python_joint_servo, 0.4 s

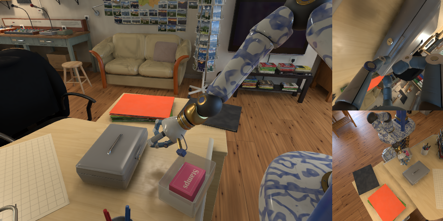R joints -28 51 47 121 19 -21 -61, 213 529 86, 0 71 -71, 0 71 71, 9, tips 0 0 147, 17 9 108, -17 9 108. Torso joints 516. Camera -276 375 524, 84 18 -51, 21 -98 0
arm.servo_j([-0.480, 0.894, 0.813, 2.115, 0.332, -0.367, -1.071])
arm.gripper.move(0.009)
arm.move_thumb(0.000, 0.000, 0.147)
arm.move_index(0.017, 0.009, 0.108)
arm.move_middle(-0.017, 0.009, 0.108)
torso.move(0.516)

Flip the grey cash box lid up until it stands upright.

arm.servo_j([-0.528, 0.938, 0.778, 2.059, 0.331, -0.362, -1.084])
arm.move_index(0.016, 0.010, 0.108)
